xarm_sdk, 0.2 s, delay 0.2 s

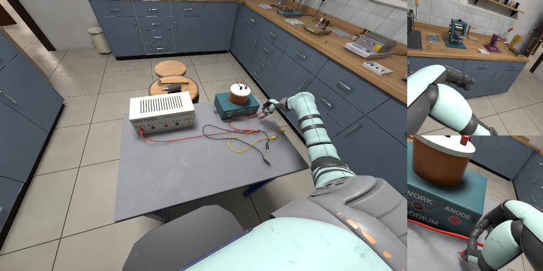R 488 -565 75, 12 32 -94, 94 -35 0, 0, tips 14 32 91, 16 42 92, 5 38 53. L 483 360 544, 84 -24 -49, -21 -97 12, 81, tips 13 10 103, 18 -89 104, 3 -89 105. Base. Head -23 47. Camera 136 -32 586, 52 -27 -81, -39 -92 5
right.set_servo_cartesian([488.1, -564.8, 75.2, 179.7, -19.9, 69.4])
right.set_gripper_position(0)
right.move_thumb(14.5, 32.3, 91.1)
right.move_index(16.0, 42.3, 92.1)
right.move_middle(5.4, 37.7, 53.1)
left.set_servo_cartesian([483.3, 360.3, 543.5, 166.6, -60.1, -0.7])
left.set_gripper_position(850)
left.move_thumb(12.7, 10.3, 103.3)
left.move_index(17.8, -89.0, 104.3)
left.move_middle(3.4, -89.5, 105.3)
base.move(0.0, 0.0, 0.0)
head.move(-23.2, 47.0)

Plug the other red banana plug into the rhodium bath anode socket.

right.set_servo_cartesian([463.0, -561.6, 55.8, 179.6, -19.7, 69.3])
right.set_gripper_position(4)
right.move_thumb(18.4, 52.4, 77.0)
right.move_index(21.0, 24.3, 76.2)
right.move_middle(5.4, 37.7, 53.0)
left.set_servo_cartesian([482.8, 360.5, 543.7, 166.6, -60.1, -0.7])
base.move(0.0, 0.1, 0.0)
head.move(-23.2, 46.9)
